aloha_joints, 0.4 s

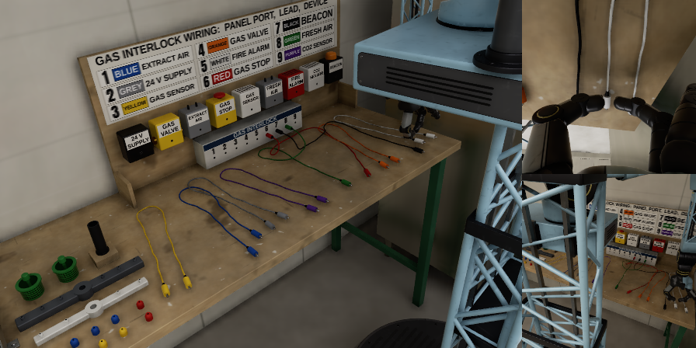R joints 48 72 -1 104 -54 7 89, 401 -449 30, -9 -8 -99, 11 -99 7, 13, tips 0 -19 158, 30 124 157, 0 18 159, -30 125 157. Torso joints 830. Base. Camera -261 834 757, 65 -55 -53, -69 -72 -9
[0.844, 1.258, -0.024, 1.817, -0.948, 0.114, 1.560, 0.09, 0.000, -0.019, 0.158, 0.030, 0.124, 0.157, 0.000, 0.018, 0.159, -0.030, 0.125, 0.157, 0.830, 0.000, 0.000, 0.000]

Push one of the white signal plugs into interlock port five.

[0.813, 1.306, -0.055, 1.784, -0.930, 0.078, 1.576, 0.09, 0.000, -0.020, 0.158, 0.030, 0.124, 0.157, 0.000, 0.018, 0.160, -0.030, 0.124, 0.157, 0.830, 0.000, 0.000, 0.000]
